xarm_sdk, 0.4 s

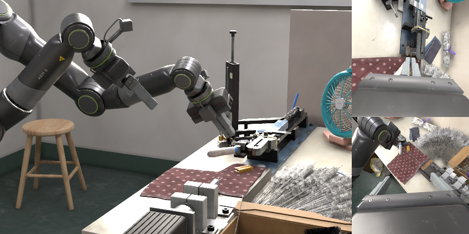R 615 129 273, 37 57 -73, 80 -60 -6, 110. L 722 424 127, 40 43 -81, 90 0 44, 4. Camera 1244 -1006 549, -42 88 -24, 90 43 -1
right.set_servo_cartesian([615.0, 128.9, 272.6, -175.4, -42.7, 50.1])
right.set_gripper_position(850)
left.set_servo_cartesian([721.6, 423.5, 127.0, 151.2, -23.0, 101.9])
left.set_gripper_position(28)

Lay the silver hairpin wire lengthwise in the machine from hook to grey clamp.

right.set_servo_cartesian([614.2, 129.4, 272.9, -175.5, -42.8, 50.2])
left.set_servo_cartesian([778.6, 414.1, 111.7, 149.2, -23.2, 101.9])
left.set_gripper_position(0)
